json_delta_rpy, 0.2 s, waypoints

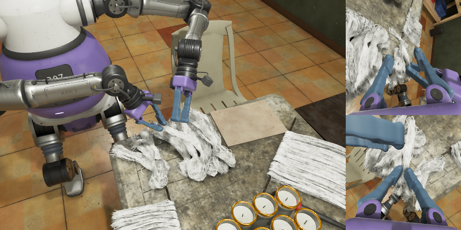R 459 273 871, 24 49 -84, 55 -78 -30, 5. L 479 334 902, 63 -40 -66, 35 -61 71, 50. Camera 976 111 1500, -63 25 -73, 37 93 0

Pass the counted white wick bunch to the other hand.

{"right": {"position": {"x": 0.0, "y": -0.1, "z": 0.0}, "grip": 0.00}, "left": {"position": {"x": 8.7, "y": -4.1, "z": -9.0}}}
